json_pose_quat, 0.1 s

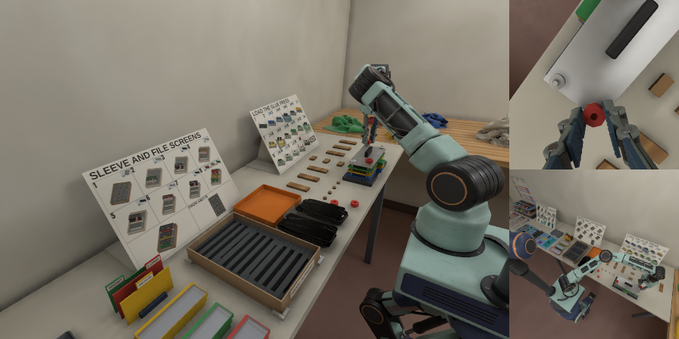R 362 -528 935, 0 -1 -100, 58 81 -1, 25. Base. Camera 81 680 1360, 55 -71 -44, -80 -59 -5
{"arm": {"position": [0.362, -0.528, 0.935], "rotation": [0.004, 0.306, 0.952, -0.004], "gripper": 0.025}, "base": [0.000, 0.000, 0.000]}

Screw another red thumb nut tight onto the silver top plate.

{"arm": {"position": [0.361, -0.527, 0.933], "rotation": [0.003, 0.309, 0.951, 0.000], "gripper": 0.019}}
